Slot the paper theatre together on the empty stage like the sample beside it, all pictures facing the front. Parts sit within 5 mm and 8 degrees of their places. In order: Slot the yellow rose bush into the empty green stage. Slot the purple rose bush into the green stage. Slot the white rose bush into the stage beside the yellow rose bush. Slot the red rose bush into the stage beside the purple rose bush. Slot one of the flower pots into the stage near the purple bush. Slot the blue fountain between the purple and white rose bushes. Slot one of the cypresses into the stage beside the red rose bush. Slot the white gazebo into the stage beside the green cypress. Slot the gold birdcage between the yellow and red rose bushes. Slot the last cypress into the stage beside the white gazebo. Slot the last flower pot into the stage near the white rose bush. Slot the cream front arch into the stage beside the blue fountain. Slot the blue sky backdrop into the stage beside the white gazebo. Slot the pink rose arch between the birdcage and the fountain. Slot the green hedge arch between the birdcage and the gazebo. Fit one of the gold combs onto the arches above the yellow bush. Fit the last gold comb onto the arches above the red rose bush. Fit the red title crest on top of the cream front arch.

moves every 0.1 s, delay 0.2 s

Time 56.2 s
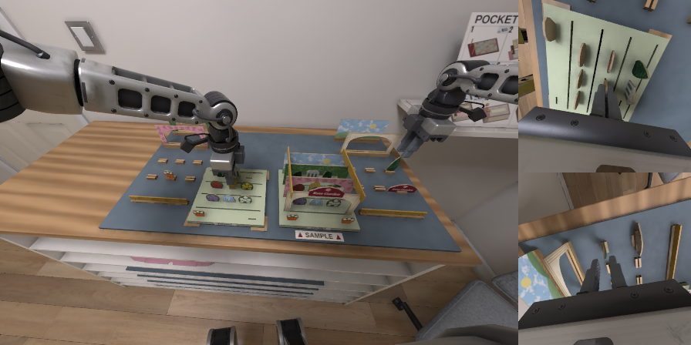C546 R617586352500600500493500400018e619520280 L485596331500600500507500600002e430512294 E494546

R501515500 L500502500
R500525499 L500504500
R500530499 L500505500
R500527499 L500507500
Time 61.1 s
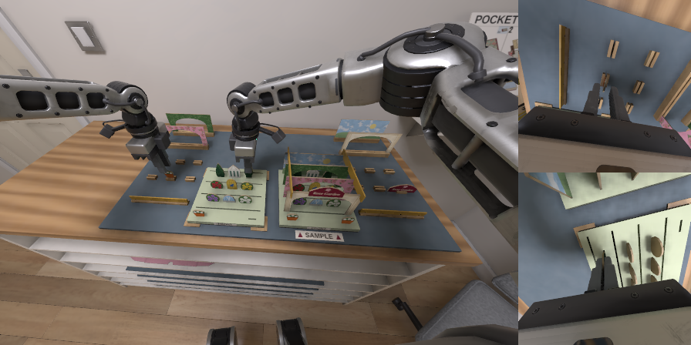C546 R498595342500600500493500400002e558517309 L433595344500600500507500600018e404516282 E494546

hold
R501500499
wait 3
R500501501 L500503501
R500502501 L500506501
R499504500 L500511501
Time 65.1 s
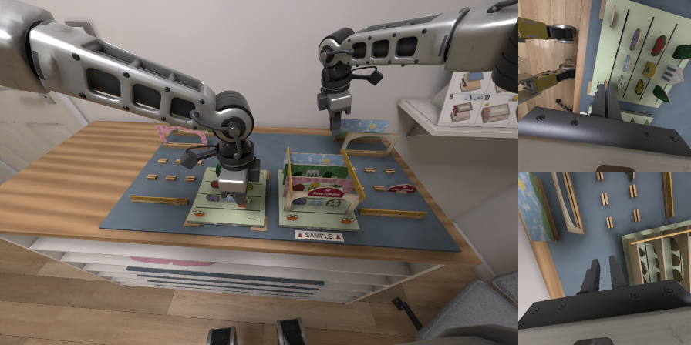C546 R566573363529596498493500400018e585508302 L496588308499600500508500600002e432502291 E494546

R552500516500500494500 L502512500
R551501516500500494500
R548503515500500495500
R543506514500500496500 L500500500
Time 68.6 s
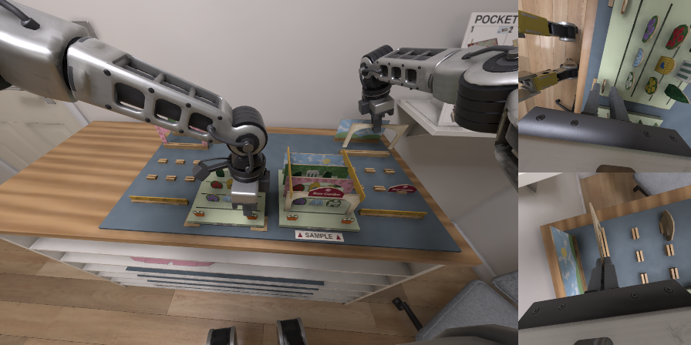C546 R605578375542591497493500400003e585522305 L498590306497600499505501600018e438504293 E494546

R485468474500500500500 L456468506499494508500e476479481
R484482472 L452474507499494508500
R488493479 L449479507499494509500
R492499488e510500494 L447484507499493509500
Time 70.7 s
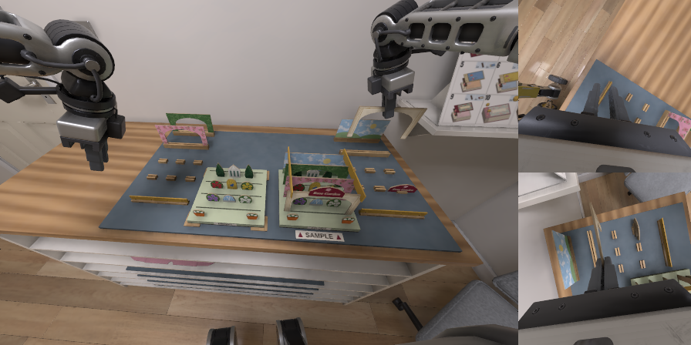C546 R598560362542591497493500400003e598507296 L419564316459591489474500596018e399496267 E494546

R498499501 L499500499 B500500547
B500500557
R498500500 L499500499 B500500565
B500500571
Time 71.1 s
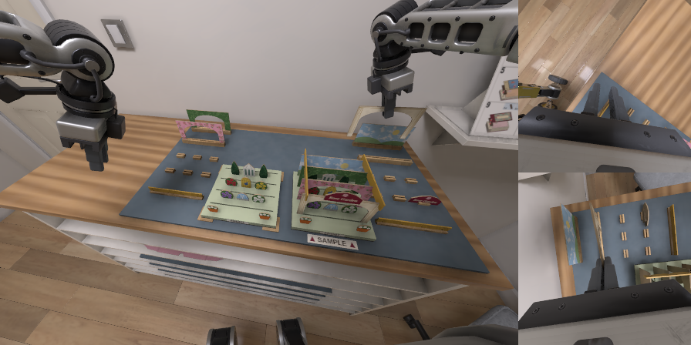C546 R597560362542591497493500400003e599506294 L419564316459591489474500596018e400496269 E494546

R499500500 L499500500 B500500573
B500500573
B500500570
B500500564
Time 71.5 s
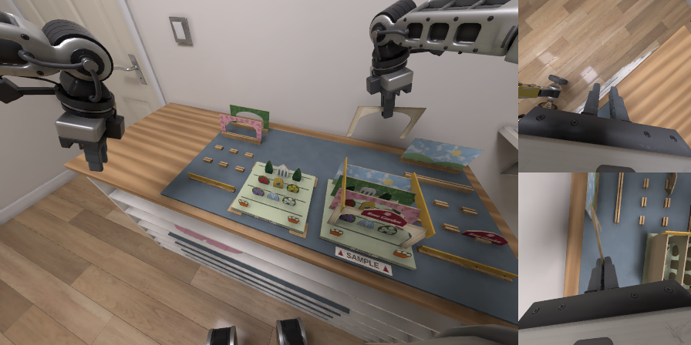C546 R597560362542591497493500400003e600507293 L419564316459591489474500596018e400496269 E494546

B500500555
R501500500 B500500545
L501500500 B500500533
R502500499 B500500519
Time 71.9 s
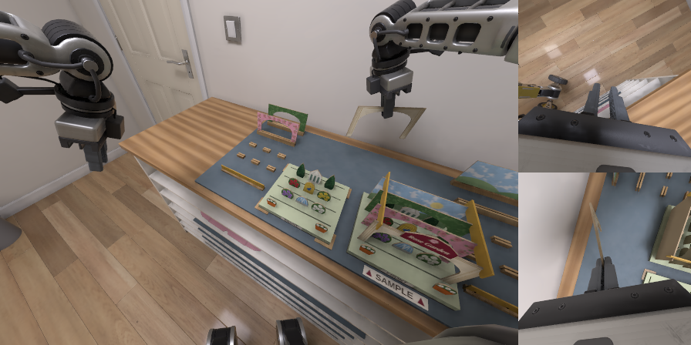C546 R597560362542591497493500400003e599507294 L419564316460591489474500597018e400496268 E494546

L501500501
L502499501
R501500500
L500500500
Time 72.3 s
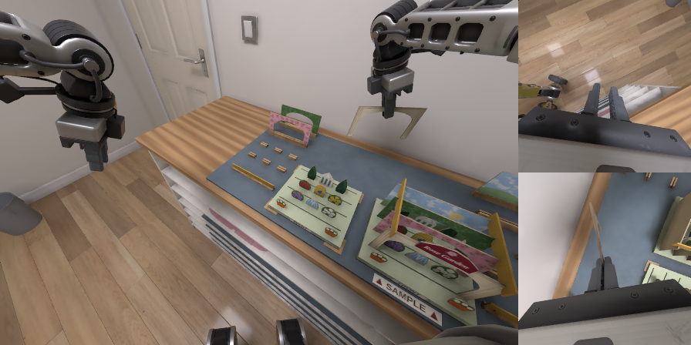C546 R598560362542591497493500400003e598506296 L419564316459591489474500596018e399496267 E494546

hold
hold
R495500495500501500500
R488500489500502500500
R478500480500504500500
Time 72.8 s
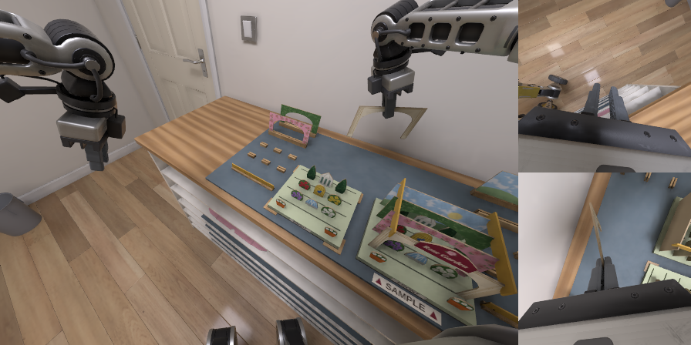C546 R597560362542591497493500400003e598506295 L419564316459591489474500596018e399496267 E494546

R468500472500506501500
R461500466500508501500
R458500463500510502500
R458500462500512502500
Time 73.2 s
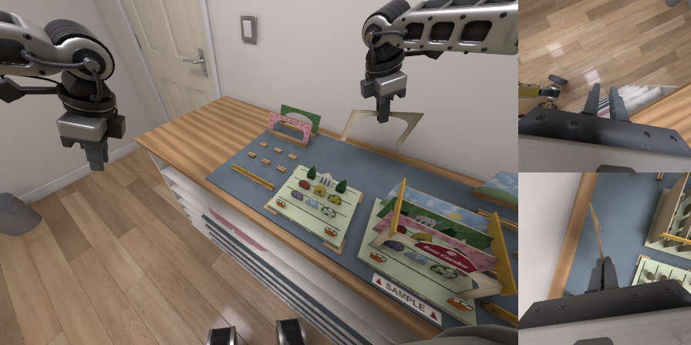C546 R586560352542591495486501401003e600504293 L419564316459591489474500596018e399496267 E494546

R457501462500513502500e493492501
R456503461499514501500
R456505461500514501500
R457508462500513502500
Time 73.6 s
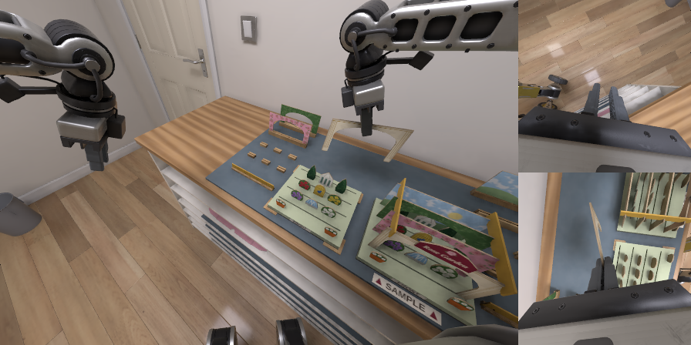C546 R570560338539592489471501404003e599502293 L419564316459591489474500596018e399496267 E494546

R457512463500513502500
R459519464499512502500
R462525468500511502500e482502510
R472533476500509501500
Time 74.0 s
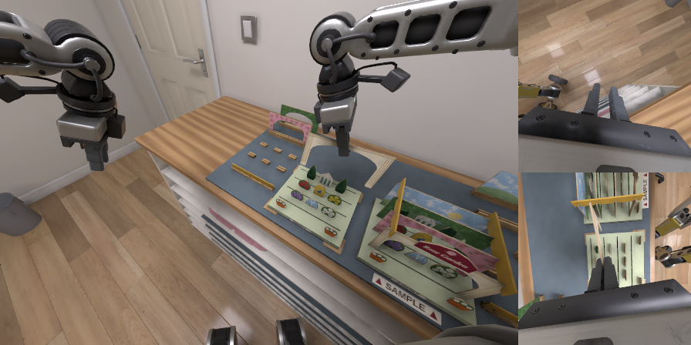C546 R552563321535592483453501412003e594500295 L419564316459591489474500596018e399496267 E494546

R482538484500507501500
R491532492
R497520498
R499509500
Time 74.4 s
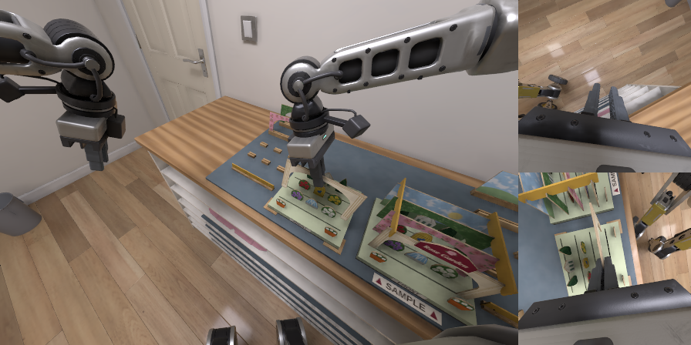C546 R540577311531593478442501419003e587504300 L419564316459591489474500596018e399496267 E494546

R500503500
hold
hold
R500501501
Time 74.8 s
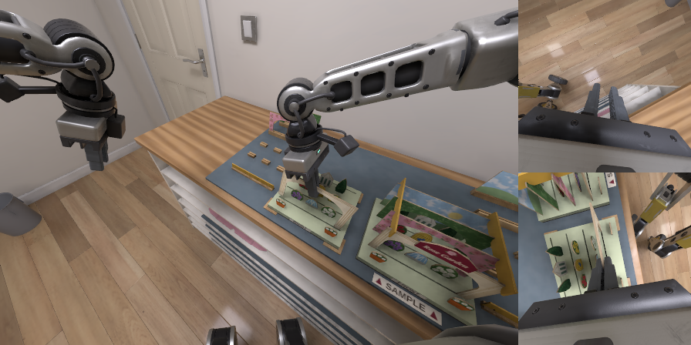C546 R539582310530593478441500419003e587506301 L419564316459591489474500596018e399496267 E494546

R499503501
R499506501
R500507500
R502506499
R504504498
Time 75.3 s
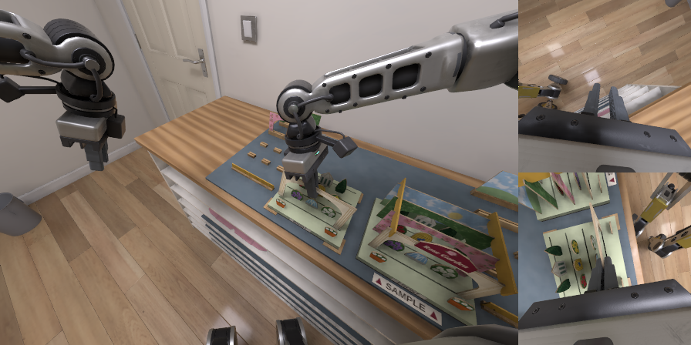C546 R539584310530593478441500419003e586507302 L419564316459591489474500596018e399496267 E494546

R503504499
R501505500499500499500
R498506501498500497500
R497505502497500496500
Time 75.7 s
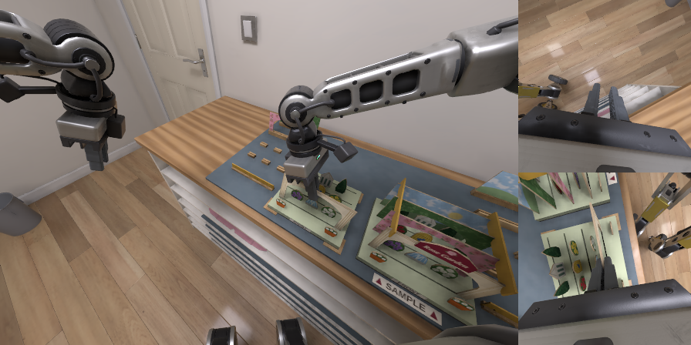C546 R540586310530593478441500419003e587508302 L419564316459591489474500596018e399496267 E494546

R498506501498500497500
R500506500
hold
hold
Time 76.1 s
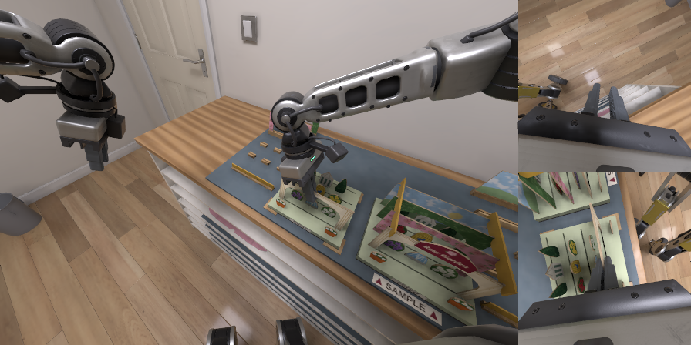C546 R539588310534590475441500419003e583510304 L419564316459591489474500596018e399496267 E494546

R501505500500500500516
hold
hold
hold
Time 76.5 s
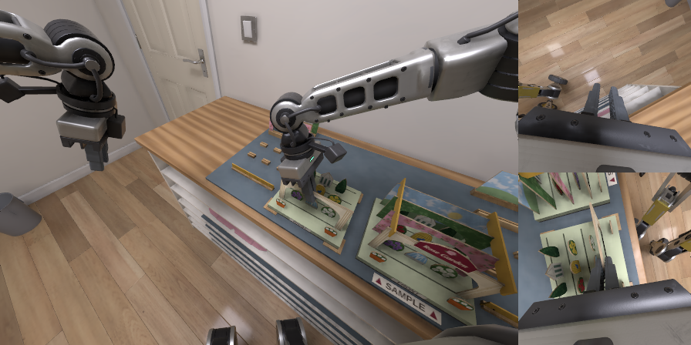C546 R539588310535590475441500419018e583510304 L419564316459591489474500596018e399496267 E494546

R500498500
R500493500
R500485500
R501472501
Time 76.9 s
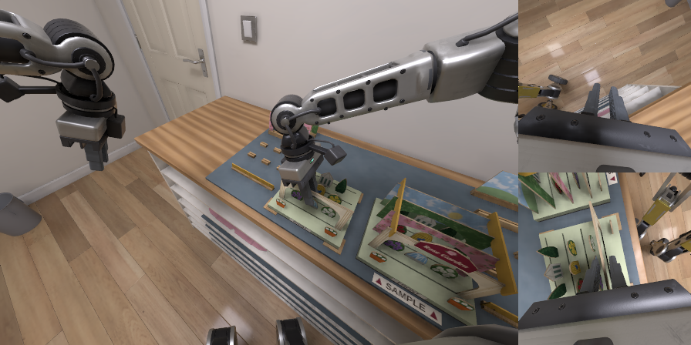C546 R539588310535590475441500419019e583510304 L419564316459591489474500596018e399496267 E494546

R506464504e508480490
R521471514
R536483524
R545493528
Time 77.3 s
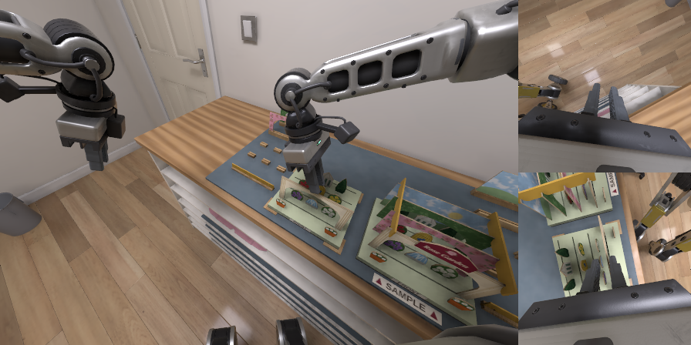C546 R541576312534591475441500419019e585505301 L419564316459591489474500596018e399496267 E494546

R548498527
R549499525500500500500
R550499523e522503487
R551500521
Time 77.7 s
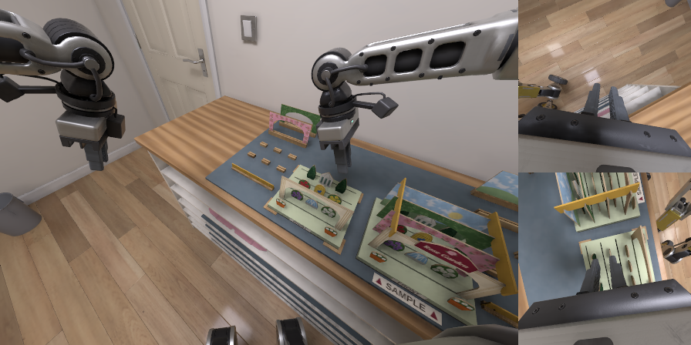C546 R563573324534591475441500420019e599506295 L419564316459591489474500596018e399496267 E494546

R551500520
R552500517
R553500514
R553500511
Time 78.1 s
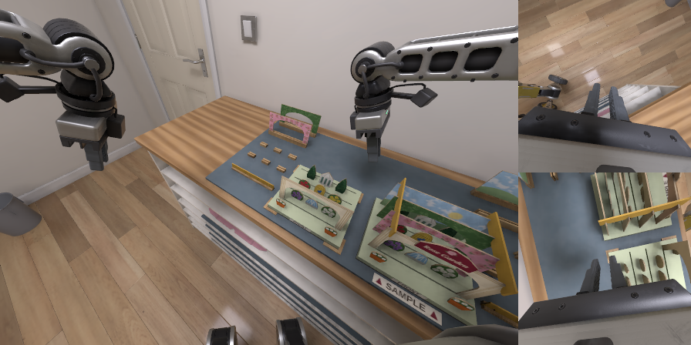C546 R586573333534591474441499420019e608508289 L419564316459591489474500596018e399496267 E494546

R553500509e514504488
R554500506e513502487
R555499503
R555499500
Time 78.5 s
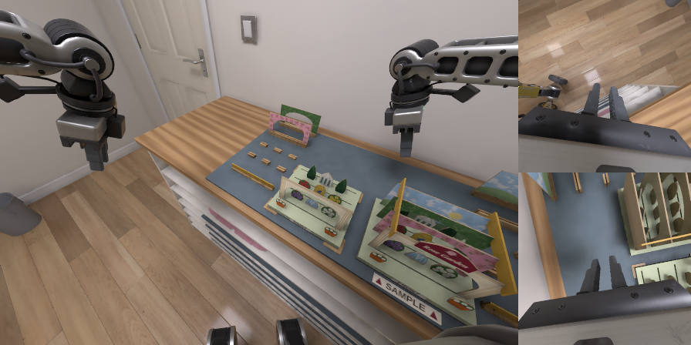C546 R609573337534591474441499420019e614511284 L419564316459591489474500596018e399496267 E494546

R554500498e513511489
R554500496e512511488
R554500493
R553500490
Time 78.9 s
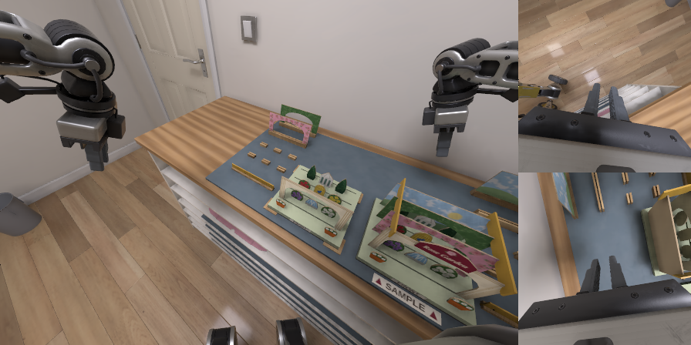C546 R633573336534591474441499420019e619515279 L419564316459591489474500596018e399496267 E494546

R553500487
R553501485e509512490
R552501483e507509491
R551502481
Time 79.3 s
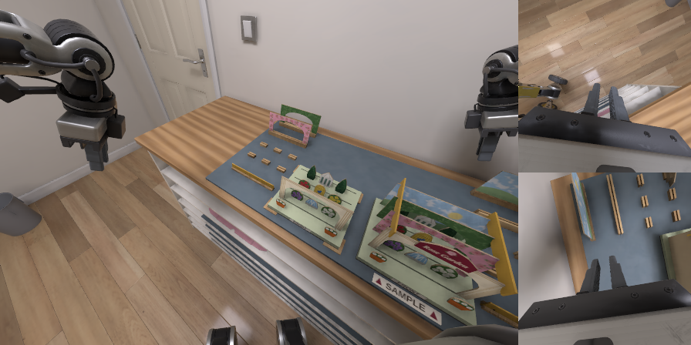C546 R653573331533591475441499420019e622517275 L419564316459591489474500596018e399496267 E494546

R549501480
R545503479
R539506481
R523510489
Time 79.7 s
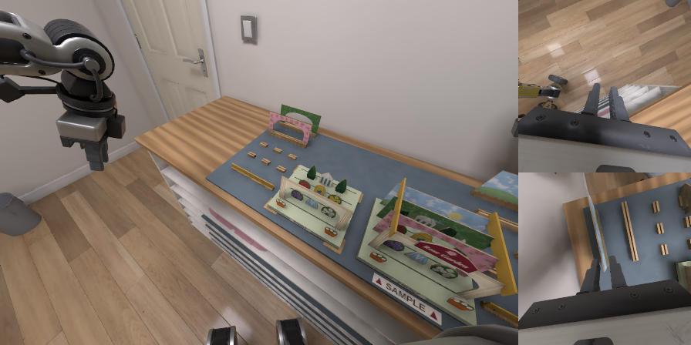C546 R675574323533591474440499420019e625520272 L419564316459591489474500596018e399496267 E494546

R508512497
R501508501
hold
hold
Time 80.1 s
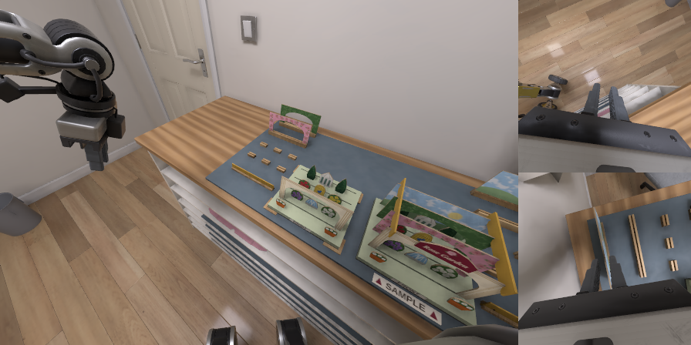C546 R684578318534591475441499420019e625523273 L419564316459591489474500596018e399496267 E494546

hold
R499505500
R499510500
R499518500
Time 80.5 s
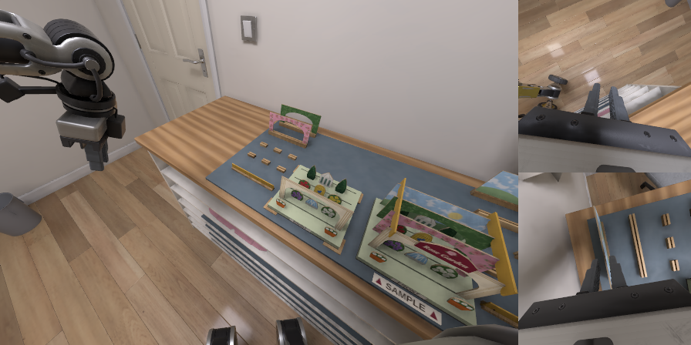C546 R684578319534591475441500419019e625523273 L419564316459591489474500596018e399496267 E494546

R499523500
R500520500
R500513500
R500506500
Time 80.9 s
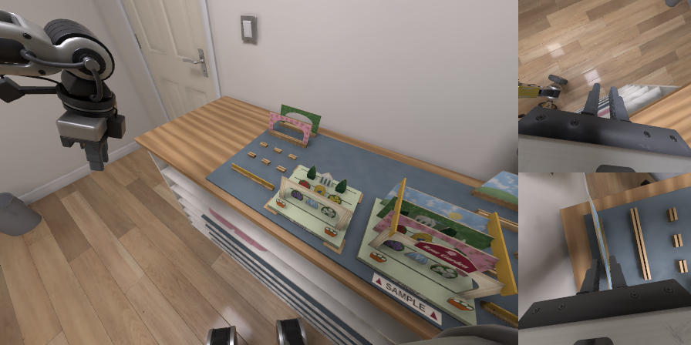C546 R683587319534591474441499420019e624527274 L419564316459591489474500596018e399496267 E494546

hold
hold
R500500500500500500482
hold
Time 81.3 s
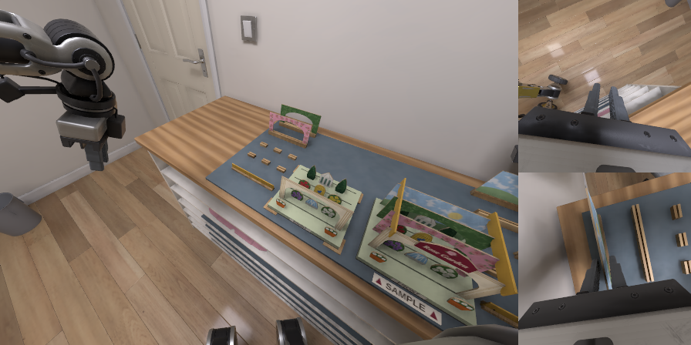C546 R683589319534591475441500420019e624527274 L419564316459591489474500596018e399496267 E494546

hold
hold
R500499500
R500493500
R500485500
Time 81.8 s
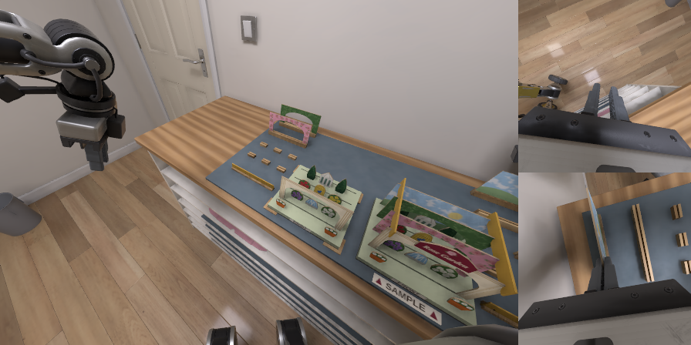C546 R683589319534591475441500419003e624527274 L419564316459591489474500596018e399496267 E494546

R499471500
R496463501
R478474509
R459491517500500500500
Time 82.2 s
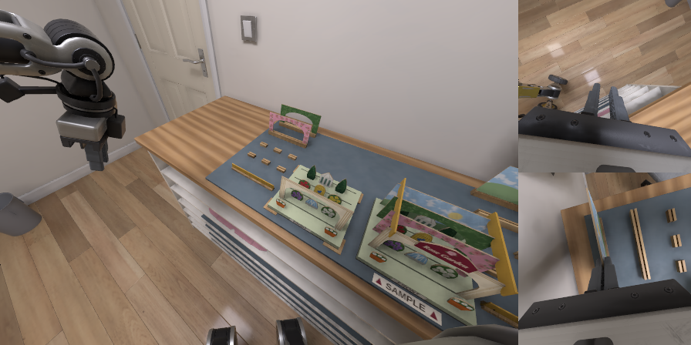C546 R683580319534591475441500420002e625523272 L419564316459591489474500596018e399496267 E494546

R449500520
R447501519
R447500518501500501500
R447500517
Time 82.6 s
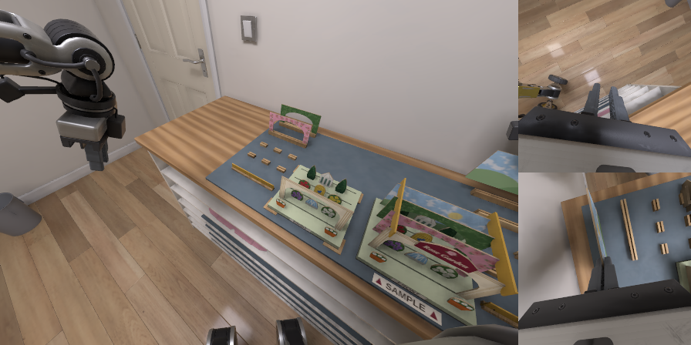C546 R666575326534591475441500419002e626521271 L419564316459591489474500596018e399496267 E494546

R446501516
R446501515500500502500
R446501513
R446501512
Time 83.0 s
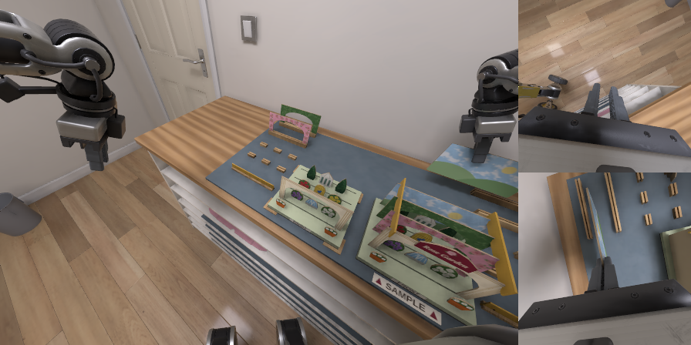C546 R642576333534591476441501419002e623519275 L419564316459591489474500596018e399496267 E494546

R446500511501500501500
R445500510
R445500508
R445501507500500501500e480494521
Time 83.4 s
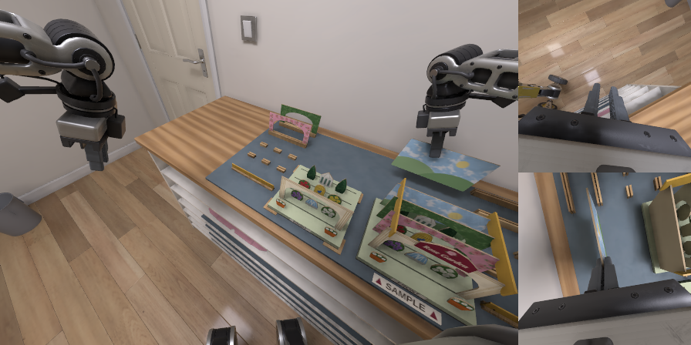C546 R619576338532592477441501419002e617518282 L419564316459591489474500596018e399496267 E494546

R445501506
R445500506501500502500
R445501504
R445502503
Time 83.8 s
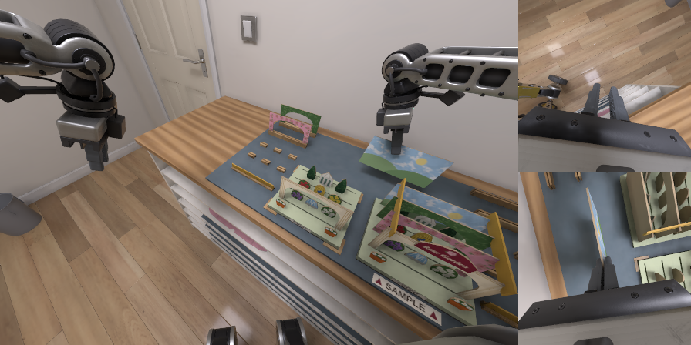C546 R595576341532592477441500419002e608516291 L419564316459591489474500596018e399496267 E494546

R445503502
R446503501
R450505499e470498516
R457508498500501501500
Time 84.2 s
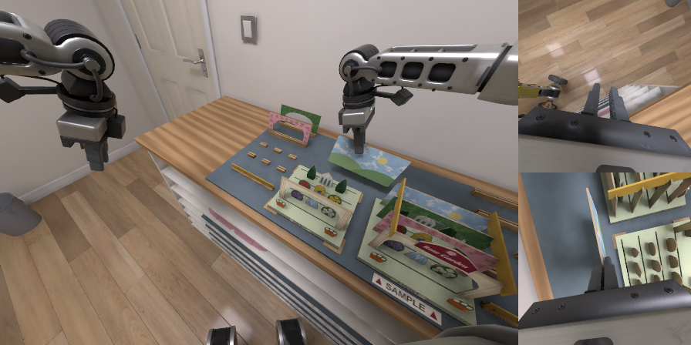C546 R574577342531592478441500419002e600516298 L419564316459591489474500596018e399496267 E494546

R475511499
R492513500
R501509501
R501503500
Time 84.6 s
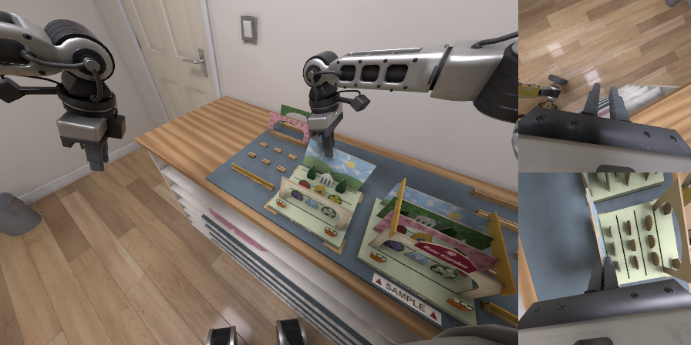C546 R556580342530593477440500420002e589517303 L419564316459591489474500596018e399496267 E494546

R500500500
hold
hold
R500501500
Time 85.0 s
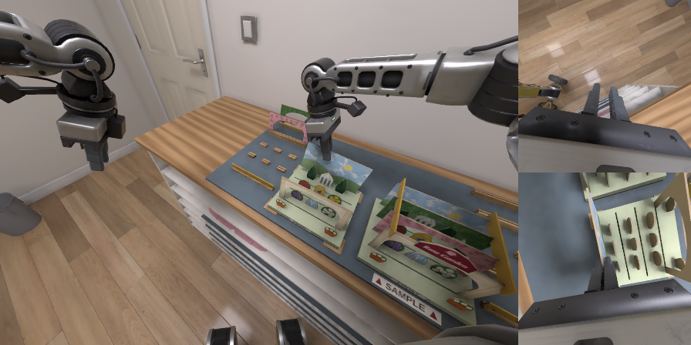C546 R556582342530593477440500420002e589518304 L419564316459591489474500596018e399496267 E494546

R500502500
R500505500
R500507500
R502506499
R503506498
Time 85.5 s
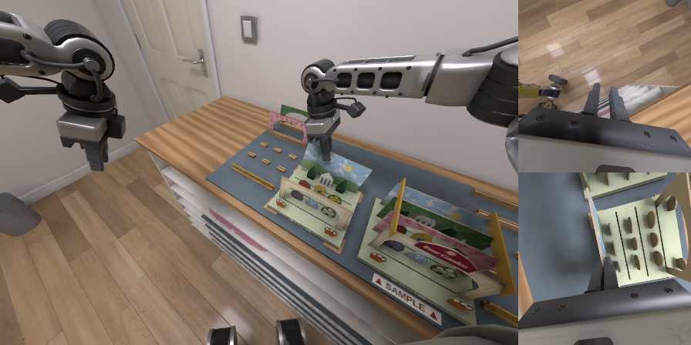C546 R556583342530593477440500420003e589519304 L419564316459591489474500596018e399496267 E494546

R503507498
R501508499500499500500
R499508501499499498500
R497508502498500497500
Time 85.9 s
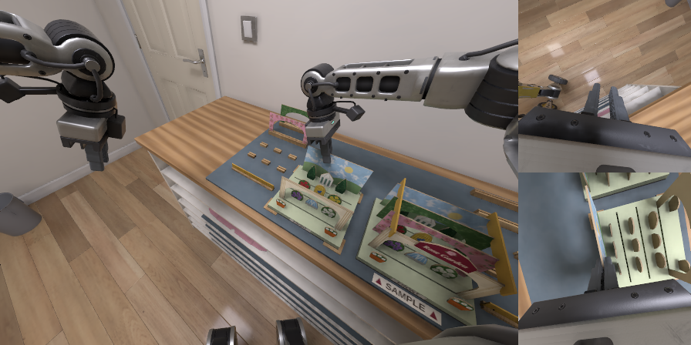C546 R557585342531592477440500420003e589520304 L419564316459591489474500596018e399496267 E494546

R498508502
R499508501
R500508500
hold
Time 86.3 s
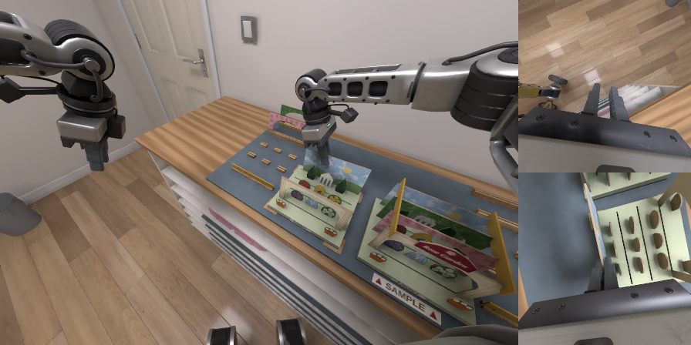C546 R556587343534591475441500420003e585521306 L419564316459591489474500596018e399496267 E494546

hold
R500504500
R500499500
R500492500
R500485500500500500500
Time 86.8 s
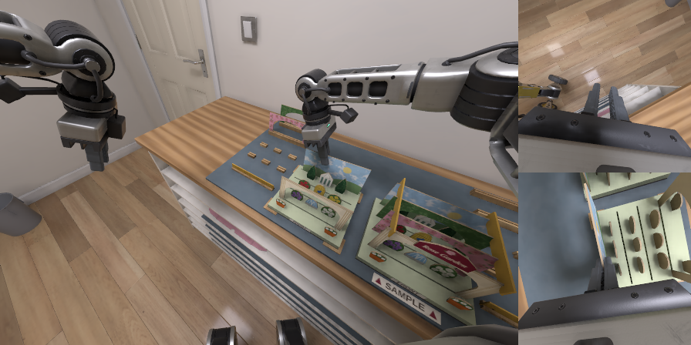C546 R556587342534591475441500420002e586521305 L419564316459591489474500596018e399496267 E494546

R500483500
R500487500
R500494500
hold
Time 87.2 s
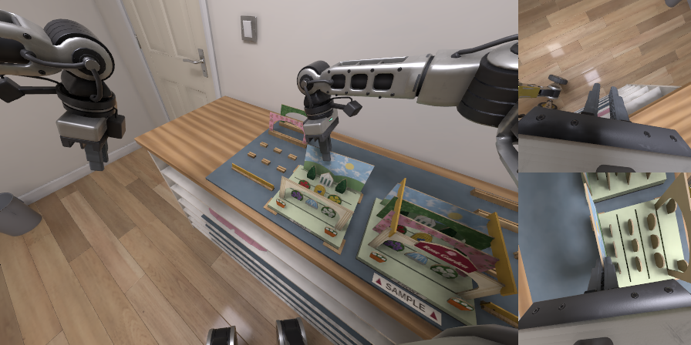C546 R556582342534591475441500420002e586518305 L419564316459591489474500596018e399496267 E494546

hold
R499499500501500502500
R499497500503500504500
R499496501505500506500
